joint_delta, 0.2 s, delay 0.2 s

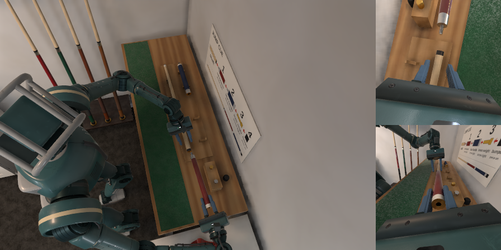R joints 35 25 -2 59 -75 103 -106, 519 -221 109, -1 99 -12, 94 6 34, 25. L joints 55 36 -59 99 69 -71 139, 507 80 66, 22 -45 -86, -97 -1 -24, 42. Torso joints 387. Base. Camera 325 -412 1217, 16 44 -88, 97 -25 5

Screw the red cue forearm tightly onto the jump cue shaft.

R500500501500501500500475 L484465482457468526489500 B500500500
